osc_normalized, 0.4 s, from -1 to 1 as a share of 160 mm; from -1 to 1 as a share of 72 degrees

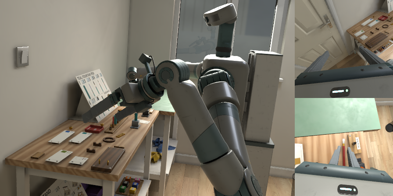R 538 -703 824, -17 -40 -90, -96 27 7, 28. L 391 521 1088, 76 -26 -59, -43 -89 -15, 128. Base. Camera 113 1365 1349, 18 -96 -22, -98 -19 7

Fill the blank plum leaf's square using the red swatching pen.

[-0.011, 0.003, -0.108, 0.001, 0.001, -0.003, 0.57, 0.000, 0.000, 0.000, 0.000, 0.000, 0.000, -1.00, 0.000, 0.000, 0.000]
